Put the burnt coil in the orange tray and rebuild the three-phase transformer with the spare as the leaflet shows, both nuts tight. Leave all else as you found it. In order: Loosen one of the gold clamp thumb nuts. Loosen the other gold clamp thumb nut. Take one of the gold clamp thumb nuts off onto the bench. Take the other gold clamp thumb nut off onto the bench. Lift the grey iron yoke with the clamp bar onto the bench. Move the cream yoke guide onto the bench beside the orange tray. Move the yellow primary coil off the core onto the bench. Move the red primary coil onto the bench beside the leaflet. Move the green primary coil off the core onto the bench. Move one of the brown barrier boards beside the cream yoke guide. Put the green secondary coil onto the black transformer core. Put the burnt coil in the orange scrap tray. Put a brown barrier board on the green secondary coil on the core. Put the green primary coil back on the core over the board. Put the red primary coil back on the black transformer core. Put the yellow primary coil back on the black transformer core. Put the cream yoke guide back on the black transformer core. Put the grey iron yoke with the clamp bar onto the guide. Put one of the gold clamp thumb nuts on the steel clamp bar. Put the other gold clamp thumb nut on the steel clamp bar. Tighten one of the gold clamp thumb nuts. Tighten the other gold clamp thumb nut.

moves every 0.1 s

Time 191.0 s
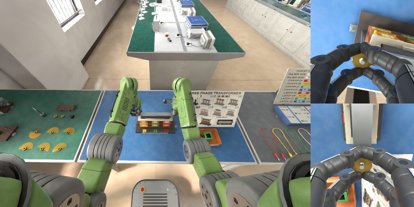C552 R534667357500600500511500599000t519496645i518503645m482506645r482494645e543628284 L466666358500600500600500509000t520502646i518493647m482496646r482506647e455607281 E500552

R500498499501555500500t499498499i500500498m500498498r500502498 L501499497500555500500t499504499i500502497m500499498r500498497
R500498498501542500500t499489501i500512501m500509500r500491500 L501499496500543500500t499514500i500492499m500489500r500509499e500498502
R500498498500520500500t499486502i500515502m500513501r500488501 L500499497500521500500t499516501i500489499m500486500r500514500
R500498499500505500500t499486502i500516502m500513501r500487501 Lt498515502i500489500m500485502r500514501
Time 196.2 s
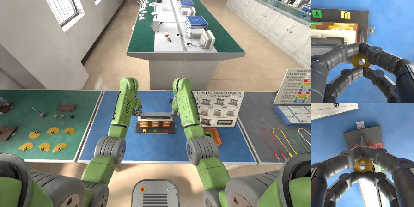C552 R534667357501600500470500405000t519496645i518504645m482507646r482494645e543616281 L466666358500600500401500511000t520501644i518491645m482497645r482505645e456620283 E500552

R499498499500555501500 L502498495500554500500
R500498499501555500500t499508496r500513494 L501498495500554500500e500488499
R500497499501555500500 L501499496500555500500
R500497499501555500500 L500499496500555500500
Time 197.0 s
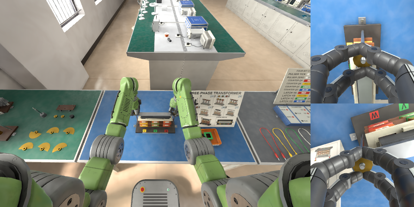C552 R534667357500600500404500528000t519496645i518504645m482506646r482494645e543624283 L466666358500600500509500600000t520499643i518493644m482501643r482508647e455612282 E500552

R500498500501555500500t499506497i500489495m500487494r500511495 L500500497500554500500
R500497499500555500500t499505498i500492497m500489496r500508497 L500501497500555500500t499496498i500511495r500481491
R500497499500555501500t499507497i500492496m500488495r500509496 L500501498500555500500t498500500i500507497m500503499r500487494e500489501
R500498499501555501500 L501501498500555500500t498502501i500505498m500501500r500489495
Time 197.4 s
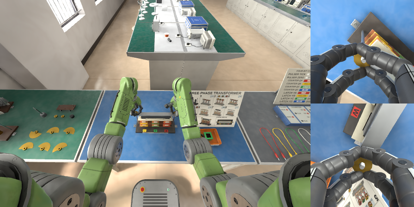C552 R534667358500600500465500594000t519494646i518503645m482507647r482494645e543627284 L466666358500600501585500553000t520498643i518489645m482500643r482510647e455608281 E500552

R500498499501555500500m500486493e499502503 L501501498500555500500t498501501
R500498499500555500500t500504498i500496498m500493497r500505498 L501501498499555500500t499503502i500506498m500500501r500490496
R500498499500555500500t500501500i500501501m500499500r500499500 L502502497499555500500t499511503i500502499m500492502r500497497e501499502
R500498499500544501500t500499500i500503501m500501500 L503502497500543500500t499520505i500497500m500485503r500506499
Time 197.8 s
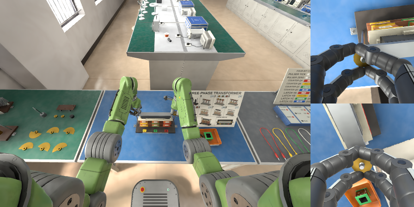C552 R534666358501600500544499590000t519492647i518499644m482509647r482495645e543629285 L466665358500600500597500474000t520499643i518487646m482498644r482510647e455604281 E500552

R500497498500522501500t500499500i500506502r500497500 L501501497500521500500t499520504i500494501m500483503r500509500
Rt499499499i500508502m500501499r500495500 Lt499521504m500482504
Rt499498499i500510502m500501499r500492501 Lt499508501i500496501m500483504
Rt499491500i500522503m500506499r500483503 L499499499t500501500i500499500m500495501
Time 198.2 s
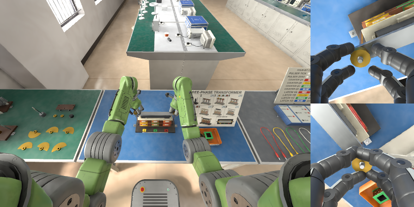C552 R534665358500600500560500580000t519490646i518498643m482512647r482498643e542629285 L466664358500600500590500456023t519520647i518481647m482482647r482517647e455604281 E500552

Rt499488500i500529504m500507499r500478503 Lt500498500m500501500
Rt500489500i500533505m500506500r500474504
Rt500496500i500532506r500473505
Rt500497500i500516502m500504500
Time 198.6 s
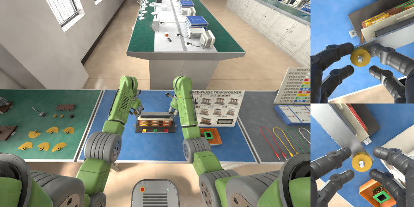C552 R534664358500600500560500580033t519478646i518527646m482518647r482476646e542628286 L466664358500600500590500457022t519519647i518481647m482480647r482518647e455604281 E500552

Rt500493500i500504500m500509500r500493500
Ri500498500m500509500r500500499
Ri500497500r500502499
Rt500499500r500502500
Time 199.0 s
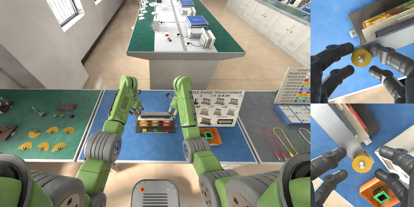C552 R534665358500600500561500580043t518471646i518530647m482527647r482470646e543628285 L467664358500600500590500457022t519519647i518481647m482481647r482518647e455604281 E500552

Ri500498500
hold
hold
R500495499t500494500i500506500m500507500r500494500 L500496499t500505500i500495500m500495500r500506500e501505503
R502491499t500488500i500512500m500512500r500488500 L499491499t500511500i500489500m500490500r500511500
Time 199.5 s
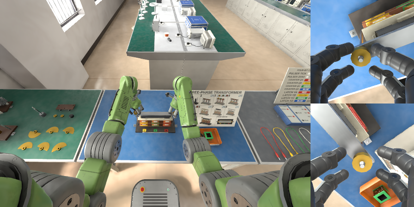C552 R534664358500600500561500580043t518470646i518529647m482529647r482471646e543628286 L466664358500600500590500457024t519520647i518480647m482480647r482519647e455604281 E500552

R511489496500499500500t500487500i500514500m500514500r500486500 L493485497500496500500t500515500i500485500m500485500r500516500
R523489492500497500500t500491500 L486482495500491500500t500517500i500482500m500482500r500518500
R538492489500495500500 L480484494500487500500t500514500i500485500m500485500r500515500e493507499
R549497486500493499500 L476489493500484500500
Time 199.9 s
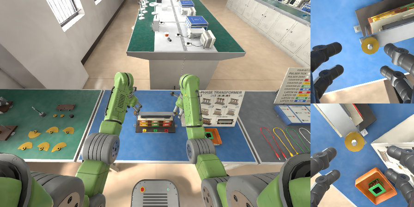C552 R544660355500600500557500582069t518458646i518542647m482542647r482458647e547625283 L461657357500600501595500468061t519539647i518462647m482462647r482538647e453605280 E500552

R553500486500492500500 L473495492499482501500
R552501487500493500500 L472498493499482501500e491508498
R547502488499494499500 L473500493500483500500
R540502489499494499500 L472501493500483500500
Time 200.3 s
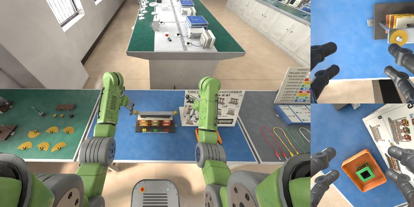C552 R566659350500600500548500588069t518457646i518543647m482543647r482457646e554625278 L449655354500600500600500494069t519543647i518457647m482458647r482542647e449607278 E500552

R529500492500496499500 L472500493500482500500
R518500494500498499500 L472502492500482500500
R508500496 L472504492500483501500
R502499498 L472505493499483501500
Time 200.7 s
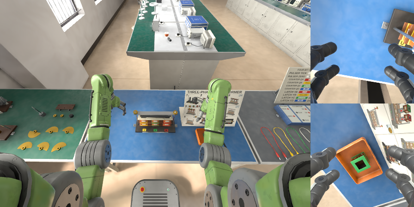C552 R575660347500600500544500590069t518457646i518543647m482543647r482457646e557625277 L437656352500600501598500521069t519543647i518457647m482458647r482542647e445609276 E500552

L474506493500483500500
L476507494500485500500
L481506494500488500500
L487504496500492501500
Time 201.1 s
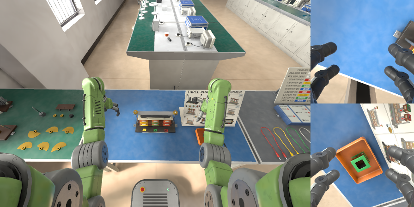C552 R575660347500600500544500590069t518457646i518543647m482543647r482457646e557624277 L428659350500600500591500540069t519543647i518457647m482458647r482542647e442611275 E500552

L494502497500496501500
hold
hold
hold
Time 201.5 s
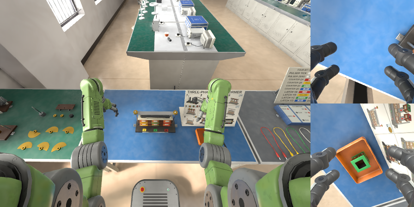C552 R575660347500600500544500590069t518457646i518543647m482543647r482457646e557624277 L425660349500600500589500545069t519543647i518457647m482458647r482542647e442612275 E500552

hold
hold
hold
hold
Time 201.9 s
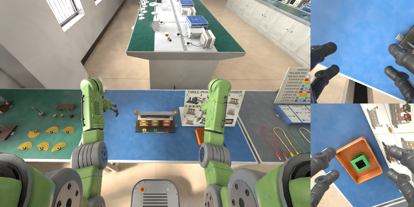C552 R575660347500600500544500590069t518457646i518543647m482543647r482457646e557624277 L425660349500600500589500545069t519543647i518457647m482458647r482542647e442612275 E500552

hold
hold
hold
hold
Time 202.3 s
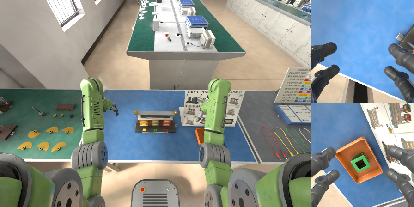C552 R575660347500600500544500590069t518457646i518543647m482543647r482457646e557624277 L425660349500600500589500545069t519543647i518457647m482458647r482542647e442612275 E500552

done
